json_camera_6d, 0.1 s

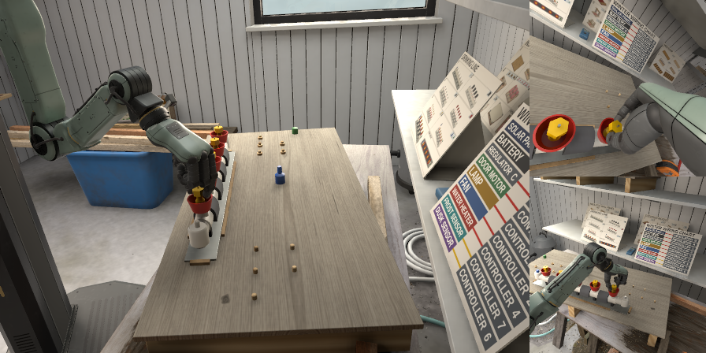R -148 28 900, 8 90 44, 86 17 -49, 13, tips 21 34 149, 21 78 150, 8 54 83, -14 50 75. Base. Camera 1264, -7 -90 -44
{"arm": {"position": [-0.148, 0.028, 0.900], "rotation": [0.511, -0.414, 0.753, 0.856, 0.165, -0.490], "gripper": 0.013, "thumb": [0.021, 0.034, 0.149], "index": [0.021, 0.078, 0.150], "middle": [0.008, 0.054, 0.083], "ring": [-0.014, 0.050, 0.075]}, "base": [0.000, 0.000, 0.000]}

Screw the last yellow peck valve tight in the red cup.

{"arm": {"position": [-0.148, 0.027, 0.900], "rotation": [0.511, -0.413, 0.753, 0.856, 0.166, -0.490], "gripper": 0.016, "thumb": [0.015, 0.032, 0.149], "index": [0.026, 0.079, 0.150], "middle": [0.008, 0.054, 0.083], "ring": [-0.014, 0.050, 0.075]}, "base": [0.000, 0.000, 0.000]}
